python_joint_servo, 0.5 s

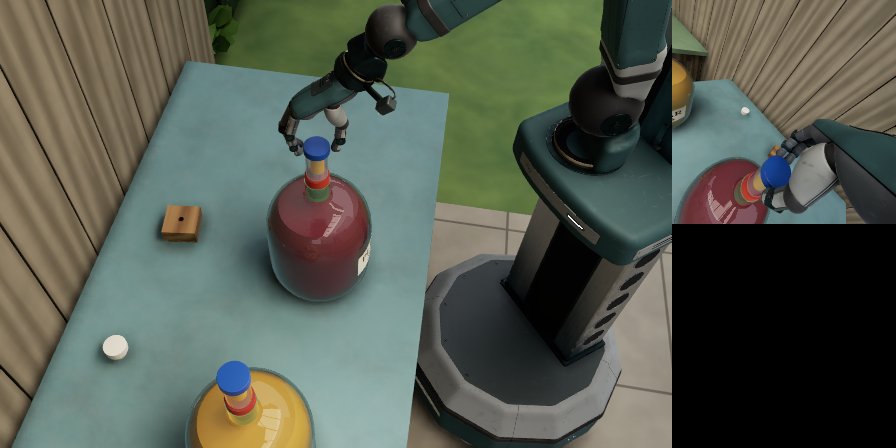R joints 23 2 124 18 6, 500 -171 363, 2 6 -100, 88 -47 -1, 45, tips 15 16 124, 24 76 125, 6 76 125. Torso joints 629. Base. Camera 822 515 1202, -27 -51 -81, -89 46 0
arm.servo_j([0.409, 0.039, 2.162, 0.306, 0.102])
arm.gripper.move(0.045)
arm.move_thumb(0.015, 0.016, 0.124)
arm.move_index(0.024, 0.076, 0.125)
arm.move_middle(0.006, 0.076, 0.125)
torso.move(0.629)
base.move(0.000, 0.000, 0.000)

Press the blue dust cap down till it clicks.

arm.servo_j([0.409, 0.027, 2.152, 0.328, 0.102])
arm.gripper.move(0.049)
arm.move_thumb(0.015, 0.015, 0.124)
arm.move_index(0.024, 0.079, 0.126)
arm.move_middle(0.006, 0.079, 0.125)
